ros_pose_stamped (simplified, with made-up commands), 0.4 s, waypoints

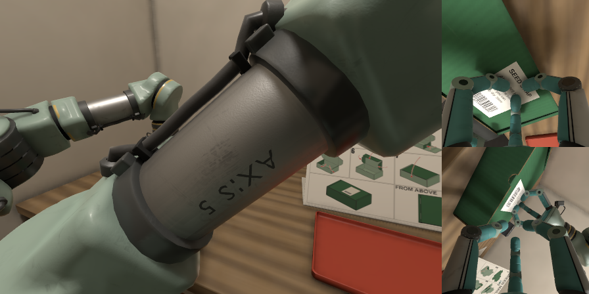R 402 149 934, 90 21 -39, 38 9 92, 29, tips 0 -23 146, 19 11 146, -19 11 146. L 526 196 875, 1 -1 -100, 100 -4 1, 22, tips 0 20 128, 16 -9 128, -16 -9 129. Base. Head 7 17. Camera 115 14 1125, 95 12 -30, 13 -99 0
right_pose: {position: {x: 0.4015, y: 0.1491, z: 0.9337}, orientation: {x: 0.519, y: 0.652, z: 0.432, w: 0.344}}
right_gripper: {position: 0.0289}
right_thumb: {thumb_x: 0.0000, thumb_y: -0.0227, thumb_z: 0.1465}
right_index: {index_x: 0.0193, index_y: 0.0114, index_z: 0.1464}
right_middle: {middle_x: -0.0192, middle_y: 0.0111, middle_z: 0.1464}
left_pose: {position: {x: 0.5259, y: 0.1963, z: 0.8750}, orientation: {x: 0.721, y: 0.693, z: 0.001, w: 0.005}}
left_gripper: {position: 0.0223}
left_thumb: {thumb_x: 0.0000, thumb_y: 0.0202, thumb_z: 0.1279}
left_index: {index_x: 0.0163, index_y: -0.0089, index_z: 0.1283}
left_middle: {middle_x: -0.0164, middle_y: -0.0088, middle_z: 0.1285}
base: {forward: 0.0000, left: 0.0000, turn_left: 0.000}
head: {pan: 0.130, tilt: 0.300}

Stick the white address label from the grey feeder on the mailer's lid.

right_pose: {position: {x: 0.3930, y: 0.0620, z: 0.9529}, orientation: {x: 0.517, y: 0.654, z: 0.432, w: 0.344}}
right_gripper: {position: 0.0291}
right_thumb: {thumb_x: 0.0000, thumb_y: -0.0219, thumb_z: 0.1464}
right_index: {index_x: 0.0188, index_y: 0.0113, index_z: 0.1464}
right_middle: {middle_x: -0.0194, middle_y: 0.0111, middle_z: 0.1464}
left_pose: {position: {x: 0.5268, y: 0.1962, z: 0.8653}, orientation: {x: 0.720, y: 0.694, z: -0.002, w: 0.001}}
left_gripper: {position: 0.0331}
left_thumb: {thumb_x: 0.0000, thumb_y: 0.0247, thumb_z: 0.1322}
left_index: {index_x: 0.0203, index_y: -0.0121, index_z: 0.1318}
left_middle: {middle_x: -0.0214, middle_y: -0.0124, middle_z: 0.1325}
base: {forward: -0.0001, left: -0.0005, turn_left: -0.001}
